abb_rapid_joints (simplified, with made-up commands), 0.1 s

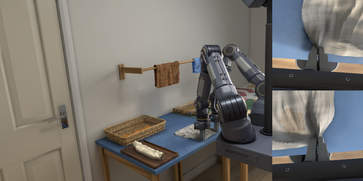R joints -3 48 9 126 107 -28 -100, 342 -124 14, 1 0 -100, 0 -100 0, 2. L joints -48 58 -27 121 20 16 12, 336 42 14, 0 -1 -100, 1 -100 1, 2. Torso joints 524. Base. Camera -476 1191 631, 76 -62 -20, -64 -76 -9
T_ROB_R: MoveAbsJ [-3.1,47.8,8.9,126.2,107.5,-28.1,-99.9], v10, fine, tool0;
T_ROB_R: g_MoveTo 2.3;
T_ROB_L: MoveAbsJ [-48.3,57.9,-26.5,120.8,20.3,15.9,11.7], v10, fine, tool0;
T_ROB_L: g_MoveTo 2.5;
Set_torso [523.8];
Set_base [0.0,0.0,0.0];

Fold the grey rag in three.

T_ROB_R: MoveAbsJ [-2.3,47.8,9.7,125.6,109.1,-29.1,-101.8], v40, fine, tool0;
T_ROB_R: g_MoveTo 0.0;
T_ROB_L: MoveAbsJ [-48.7,57.8,-27.1,120.4,20.1,17.0,11.9], v30, fine, tool0;
T_ROB_L: g_MoveTo 4.3;
Set_base [0.0,0.1,0.0];
